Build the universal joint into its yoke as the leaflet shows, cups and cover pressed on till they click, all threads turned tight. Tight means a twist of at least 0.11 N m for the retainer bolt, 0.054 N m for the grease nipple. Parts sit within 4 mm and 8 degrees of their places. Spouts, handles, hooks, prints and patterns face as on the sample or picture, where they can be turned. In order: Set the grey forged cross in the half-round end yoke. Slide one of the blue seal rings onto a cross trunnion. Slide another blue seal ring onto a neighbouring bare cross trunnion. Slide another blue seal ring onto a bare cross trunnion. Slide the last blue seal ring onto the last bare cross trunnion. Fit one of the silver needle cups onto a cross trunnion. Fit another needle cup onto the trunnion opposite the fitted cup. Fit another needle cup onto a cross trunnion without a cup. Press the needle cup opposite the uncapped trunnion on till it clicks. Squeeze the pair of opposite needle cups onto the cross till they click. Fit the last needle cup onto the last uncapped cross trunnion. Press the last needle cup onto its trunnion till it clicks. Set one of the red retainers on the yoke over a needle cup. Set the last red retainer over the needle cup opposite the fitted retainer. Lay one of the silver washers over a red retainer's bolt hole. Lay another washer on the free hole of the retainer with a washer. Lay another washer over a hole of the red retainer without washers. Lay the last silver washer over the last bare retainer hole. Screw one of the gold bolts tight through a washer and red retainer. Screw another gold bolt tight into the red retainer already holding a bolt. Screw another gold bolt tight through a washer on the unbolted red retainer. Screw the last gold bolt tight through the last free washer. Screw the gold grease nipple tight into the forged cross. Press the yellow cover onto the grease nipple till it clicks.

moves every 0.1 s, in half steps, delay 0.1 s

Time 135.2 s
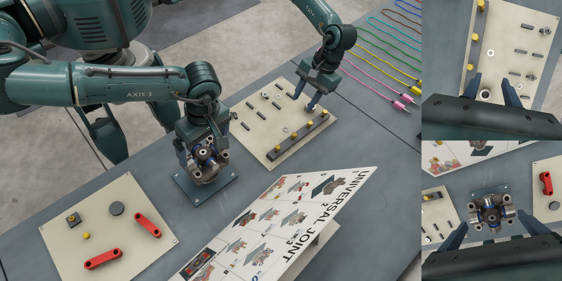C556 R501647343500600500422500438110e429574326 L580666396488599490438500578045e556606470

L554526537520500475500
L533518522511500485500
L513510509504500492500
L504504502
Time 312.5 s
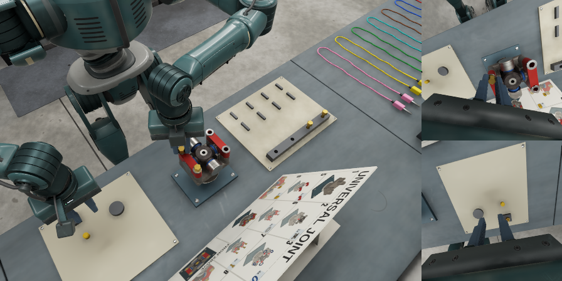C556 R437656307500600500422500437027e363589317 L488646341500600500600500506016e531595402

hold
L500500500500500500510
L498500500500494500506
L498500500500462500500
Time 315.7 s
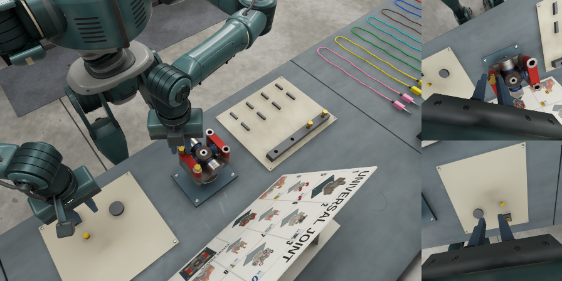C556 R437656307500600500422500437027e363589317 L488646341501600500600499506022e531595402

L500500500498434500500
L500500500498416500500
L500500500498420500500
L500500500500448500500
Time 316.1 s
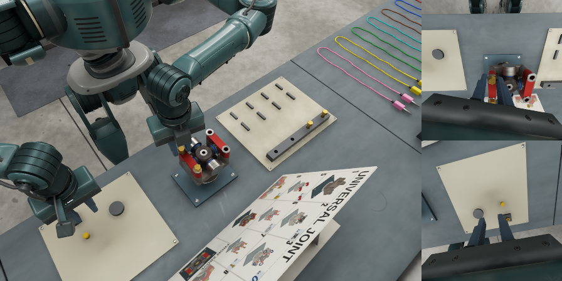C556 R437656307500600500422500437027e363589317 L488646341501600500584499554022e531595402

hold
L500500500500496500500
hold
L500500500500500500489
hold
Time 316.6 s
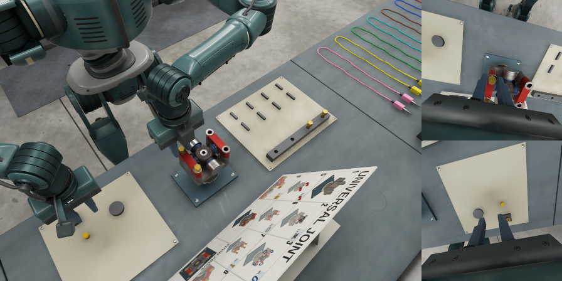C556 R437656307500600500422500437027e363589317 L488646341501600500579499562022e531595402

hold
hold
L500500498500508500500
L500500498500522500500
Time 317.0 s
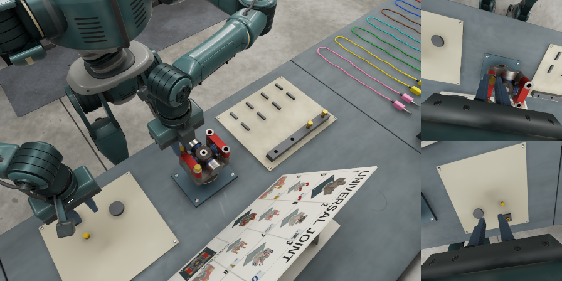C556 R437656307500600500422500437027e363589317 L488646341501600500580499561014e531595402

L498500498500524500500
L498500500
L498500500500506500500
hold
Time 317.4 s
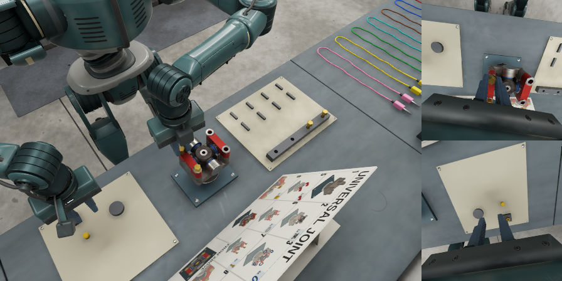C556 R437656307500600500422500437027e363589317 L488646341501600500585499552015e531595402

hold
L498500500500500500510
L498500500500500500509
hold
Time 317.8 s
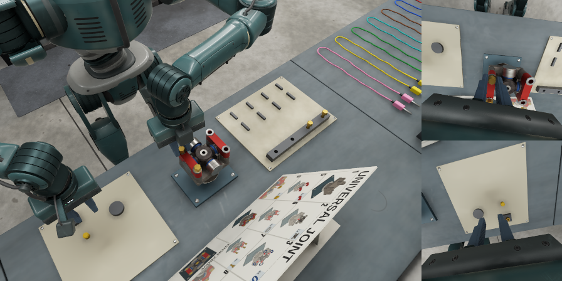C556 R437656307500600500422500437027e363589317 L488646341501600500585499552024e531595402

hold
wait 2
L500488500
L504474502500500500503
L523462509500490500500
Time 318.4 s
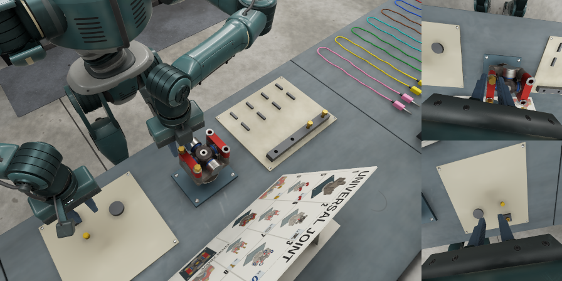C556 R437656307500600500422500437027e363589317 L488645341501600500586499552024e531594402

L549460519500480500500
L574470531500472500500
L588484538500468500500
L596502540500466500500
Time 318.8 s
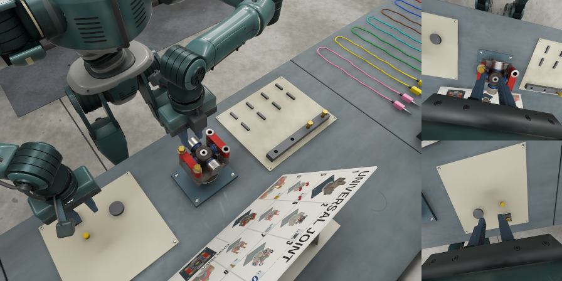C556 R437656307500600500422500437027e363589317 L499638345501600500577499564027e539591411

L596512540500468500500
L596522540500468500500
L594526538500468500500
L594530538500466500500
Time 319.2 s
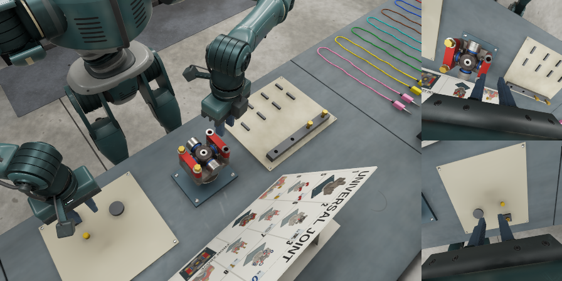C556 R437656307500600500422500437027e363589317 L519641354501600500560500580027e548594424

L592532538500466500500
L592534538500468500500
L590536538500468500500
L592538538500466500500
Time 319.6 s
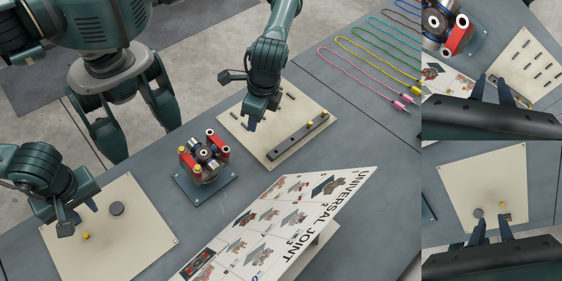C556 R437656307500600500422500437027e363589317 L536647361500600500542500591027e553597434

L592536538500466500500
L590538538500468500500
L590538538500468500500
L590538538500468498500
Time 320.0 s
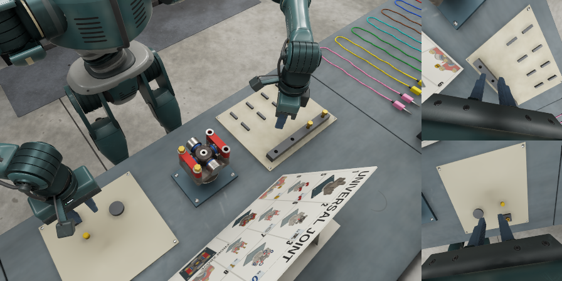C556 R437656307500600500422500437027e363589317 L557656370500600500516500599027e556601446

L590536536500468498500
L582534533500470500500
L572528529500474500500
L553518521500482500500
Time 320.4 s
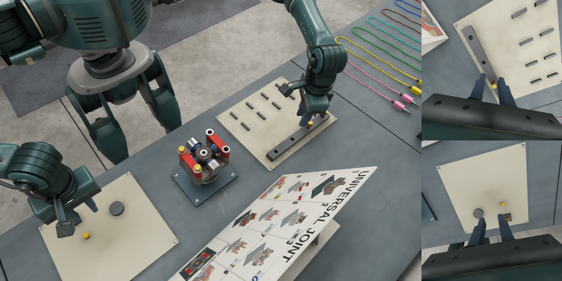C556 R437656307500600500422500437027e363589317 L575663377499600500493500600027e556604450

L533510514500488498500
L516504507
hold
hold
